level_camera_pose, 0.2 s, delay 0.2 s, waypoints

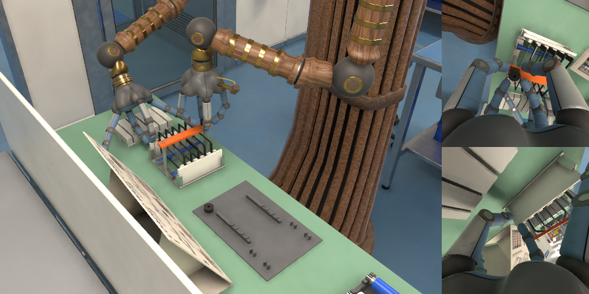R -229 862 1150, 41 76 -51, 48 -65 -59, 20, tips 0 -20 179, 146 0 157, 1 20 179, -146 0 157. L -55 797 1155, 0 100 0, 20 0 -98, 41, tips 0 30 179, 30 0 178, 0 -30 178, -30 0 178. Base. Camera 928, 0 62 79, 100 0 0
R443716537541576449548435441020t500500500i500500500m500500500r500500500 L486699539500600500520500402041t500500500i500500500m500500500r500500500 B500500500

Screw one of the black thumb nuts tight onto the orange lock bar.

R443717537541577450548436440004i499500500m498494497 L486699539500600500523500403035t500494500i495500501m500504501r505500501
